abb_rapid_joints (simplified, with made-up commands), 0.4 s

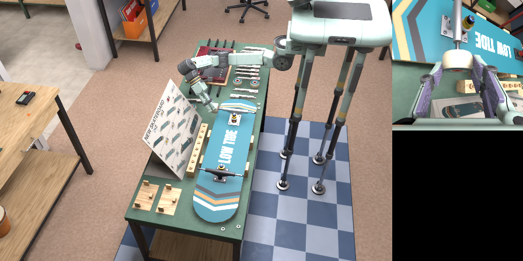R joints 6 79 -62 86 -59 97 -103, 556 394 116, -62 39 -68, 0 87 50, 50. Torso joints 601. Base. Camera 243 1694 1346, 21 -66 -72, -97 -23 -7
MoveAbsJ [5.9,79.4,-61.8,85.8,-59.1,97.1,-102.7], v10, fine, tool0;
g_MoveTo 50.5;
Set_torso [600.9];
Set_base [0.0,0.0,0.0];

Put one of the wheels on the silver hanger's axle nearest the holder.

MoveAbsJ [6.8,78.4,-62.0,90.7,-59.0,95.2,-99.5], v80, fine, tool0;
g_MoveTo 30.3;
Set_base [0.0,0.1,0.0];
